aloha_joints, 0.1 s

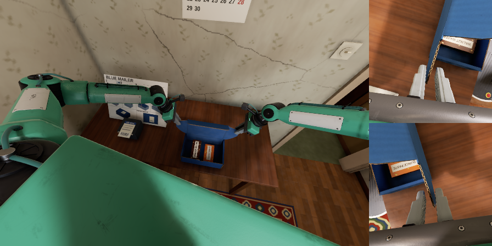R joints 89 29 -123 90 110 -36 -47, 588 -77 199, -1 42 -91, 100 6 1, 17. L joints 62 58 -90 108 77 -49 -23, 525 232 199, 15 -40 -91, -95 -31 -2, 16. Torso joints 828. Base. Head 22 55. Camera 116 34 831, 53 21 -82, 37 -93 0
[1.090, 1.018, -1.570, 1.892, 1.342, -0.859, -0.399, 0.14, 1.547, 0.513, -2.144, 1.572, 1.914, -0.635, -0.820, 0.15, 0.828, 0.000, 0.000, 0.000, 0.382, 0.959]

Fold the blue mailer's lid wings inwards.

[0.997, 1.039, -1.499, 1.988, 1.103, -0.861, -0.025, 0.08, 1.601, 0.522, -2.229, 1.691, 1.678, -0.491, -0.356, 0.09, 0.827, 0.000, 0.000, 0.000, 0.382, 0.959]
